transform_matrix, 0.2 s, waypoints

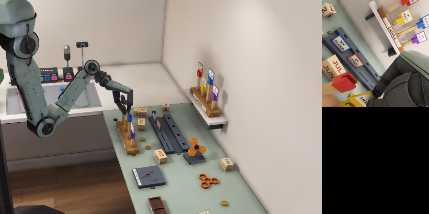R 505 154 918, 16 -40 -90, 99 6 15, 0, tips 19 49 148, 22 65 150, 8 54 76, -14 52 67. Base. Camera 388 -1562 1945, 14 85 -50, 99 -13 6
matrix: 0.010 0.987 0.163 0.505 0.916 0.056 -0.396 0.154 -0.400 0.153 -0.904 0.918; gripper: 0.000; thumb: 0.019 0.049 0.148; index: 0.022 0.065 0.150; middle: 0.008 0.054 0.076; ring: -0.014 0.052 0.067
base: 0.000 0.000 0.000

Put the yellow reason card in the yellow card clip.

matrix: 0.009 0.987 0.160 0.505 0.912 0.058 -0.407 0.154 -0.411 0.149 -0.899 0.913; thumb: 0.021 0.062 0.144; index: 0.025 0.051 0.145; ring: -0.014 0.051 0.067
